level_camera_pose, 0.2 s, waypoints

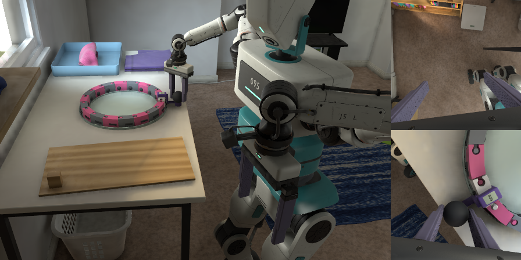R -54 775 1525, 0 100 0, -83 0 55, 54. L 151 545 557, 0 100 0, -37 0 93, 128. Base. Camera 821, 2 53 85, 100 -3 0
R487694631500600500417500555054 L538636389500600500463500593128 B500500500

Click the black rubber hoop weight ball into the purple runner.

R487693631499600500417500555044
